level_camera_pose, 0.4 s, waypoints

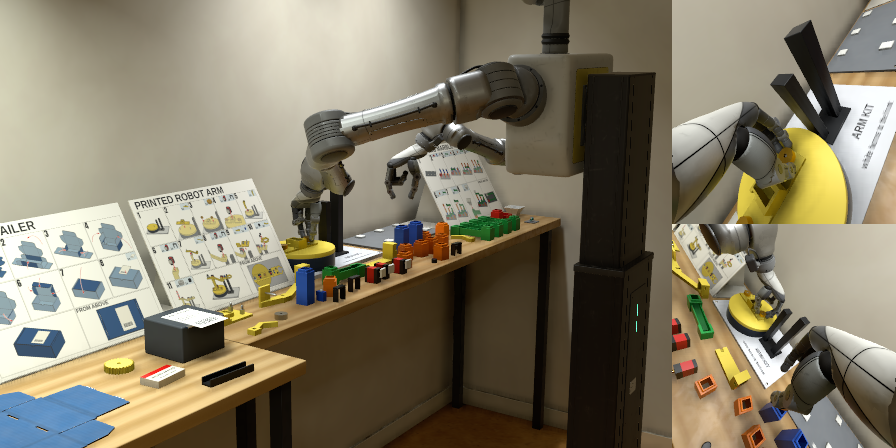R 186 412 2493, 0 100 0, -99 0 15, 20, tips 14 25 134, 17 76 135, 7 47 80, -11 43 71. L -77 515 2416, 1 100 0, 41 0 -91, 22, tips 16 -32 134, 25 -70 135, 7 -71 135, -11 -45 62. Base. Camera 604, 0 20 98, 100 0 0
R547603873500600500401500515020t500500500i500500500m500500500r500500500 L481629854501600500541500409022t500500500i500500500m500500500r500500500 B500500500

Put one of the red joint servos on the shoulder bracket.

Rt500499500r500500499 L481629855500600500596500471020t500499500i500501500m500501500r500501505
